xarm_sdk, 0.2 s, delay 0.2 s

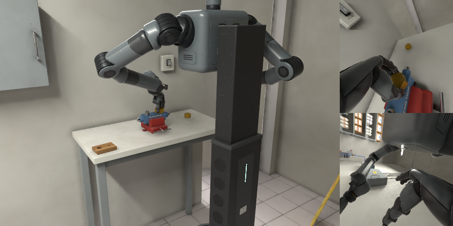R 276 -129 1229, 83 54 -12, -34 67 67, 96, tips 17 -13 122, 29 106 123, 6 107 125, -18 107 121. L 450 5 965, 0 1 -100, -60 80 0, 41, tips 17 -18 123, 26 -75 125, 6 -76 124, -13 -41 58. Base. Camera -834 924 1420, 76 -59 -29, -62 -79 -1
right.set_servo_cartesian([276.1, -128.9, 1229.3, 100.5, 47.3, 130.9])
right.set_gripper_position(850)
right.move_thumb(16.9, -12.7, 121.9)
right.move_index(29.1, 106.0, 123.5)
right.move_middle(5.6, 107.0, 124.6)
right.move_ring(-18.0, 106.8, 121.1)
left.set_servo_cartesian([449.9, 5.1, 965.4, 179.8, 0.4, -143.3])
left.set_gripper_position(363)
left.move_thumb(16.9, -18.0, 123.4)
left.move_index(26.1, -75.4, 124.6)
left.move_middle(5.6, -75.6, 124.3)
left.move_ring(-13.4, -41.1, 58.1)
base.move(0.0, 0.0, 0.0)

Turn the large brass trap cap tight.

right.set_servo_cartesian([276.5, -129.6, 1229.2, 100.5, 47.3, 130.9])
right.move_thumb(16.8, -12.7, 121.9)
left.set_servo_cartesian([451.4, 4.9, 966.8, 180.0, -0.1, -167.8])
left.set_gripper_position(233)
left.move_thumb(20.6, -53.8, 112.4)
left.move_index(24.2, -56.5, 120.5)
left.move_middle(5.6, -57.0, 118.4)
left.move_ring(-13.3, -41.5, 57.2)
base.move(0.0, 0.1, 0.0)
